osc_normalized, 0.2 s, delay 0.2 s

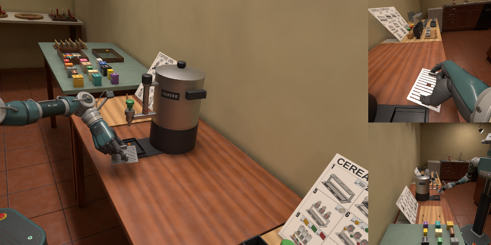R 282 -528 84, 46 -46 -76, -70 -71 0, 46, tips 15 8 124, 15 92 126, 7 45 62, -10 43 56, -22 42 51. Base. Camera -394 -1084 656, 80 39 -45, 49 -87 12

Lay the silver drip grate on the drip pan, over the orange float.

[0.047, 0.236, -0.016, -0.003, 0.008, 0.123, 0.37, 0.000, 0.000, 0.000, 0.000, 0.000, 0.000, 0.000, 0.000, 0.000, 0.000, 0.000, 0.000, 0.000, 0.000, 0.000, 0.000, 0.000, 0.000]
